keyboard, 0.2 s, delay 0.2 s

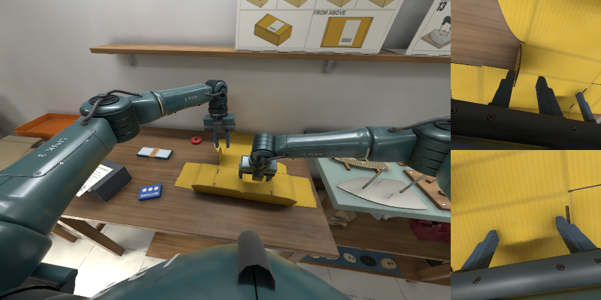R 110 459 358, 4 96 29, 99 0 -13, 90. L -11 388 466, 10 98 -16, 98 -12 -14, 34. Base. Head 8 42. Camera 476, 0 67 74, 100 0 0

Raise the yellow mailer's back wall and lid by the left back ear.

L> a1 f22 j1 x4
